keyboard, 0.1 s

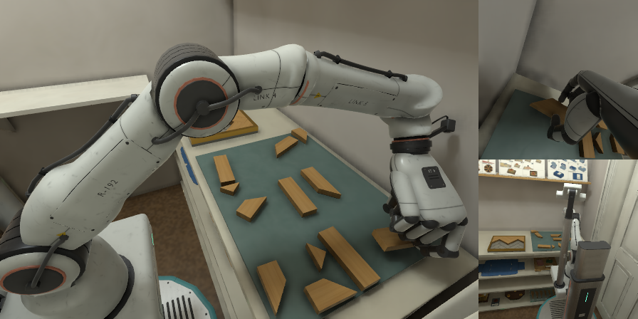R 369 433 285, 0 100 1, 15 1 -99, 22, tips 24 36 155, 24 95 157, 9 64 89, -14 60 80, -31 60 72. Base. Camera 1326, 0 61 79, 100 0 0

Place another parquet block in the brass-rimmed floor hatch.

> a2 r3 w5 q2 x15
